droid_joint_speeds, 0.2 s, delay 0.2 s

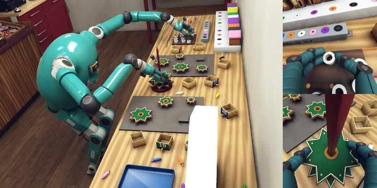R joints 83 62 -32 111 -108 69 -79, 601 -99 71, 49 51 -70, 76 -65 5, 86, tips 0 -52 146, 12 46 147, -12 56 146. L joints 83 90 -54 74 -103 40 -83, 720 541 49, 76 10 -64, -5 -98 -21, 21, tips 0 19 146, 12 -19 145, -12 -20 147. Torso joints 349. Base. Camera 920 -1399 866, -27 79 -56, 96 23 -14

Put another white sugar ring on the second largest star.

[0.00, -0.01, 0.00, -0.01, 0.00, 0.00, 0.00, 0.42, 0.000, -0.020, 0.000, 0.000, 0.013, 0.000, 0.000, 0.018, 0.000, 0.03, 0.01, 0.02, 0.00, 0.02, 0.04, -0.03, 0.95, 0.000, 0.000, 0.000, 0.000, 0.000, 0.000, 0.000, 0.000, 0.000, 0.000, 0.000, 0.000, 0.00]
